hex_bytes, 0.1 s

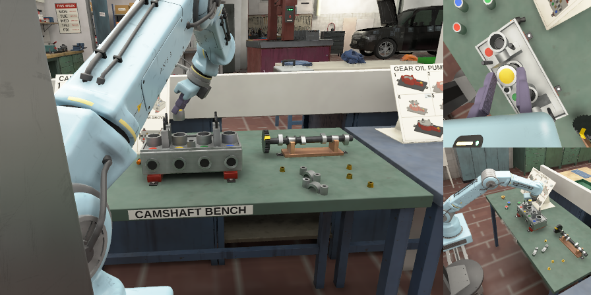R -118 200 908, -54 82 17, 30 0 95, 32. Base. Camera 395, -1 34 94, 100 2 0

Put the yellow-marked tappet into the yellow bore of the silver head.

7D87FA83A800800800AFF800800800
